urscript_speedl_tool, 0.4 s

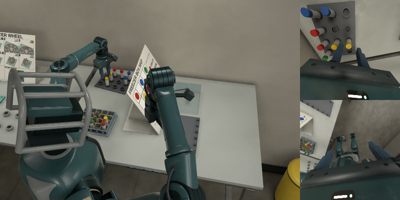R 19 676 586, 0 100 0, 47 0 -88, 110. L -282 1023 1336, 1 100 -1, -63 0 -77, 40. Base. Camera 1122, -1 68 73, 100 2 0

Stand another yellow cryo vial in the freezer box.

speedl(in_tool([0.000, 0.000, 0.000, 0.00, 0.00, 0.00]), a=5) # right
rq_move(0) # right
speedl(in_tool([-0.003, -0.007, 0.002, -0.01, 0.00, -0.03]), a=5) # left
rq_move(172) # left
set_base([0.000, 0.000, 0.000])
